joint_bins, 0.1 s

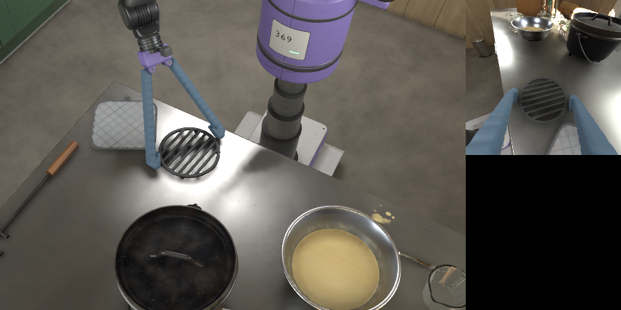R joints 39 56 126 84 38 -3, 570 -112 20, 31 53 -79, 87 -50 0, 189. Torso joints 360. Camera 1403 371 1343, -54 -22 -81, -45 89 6

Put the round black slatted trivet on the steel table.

128 128 128 128 128 128 245 128
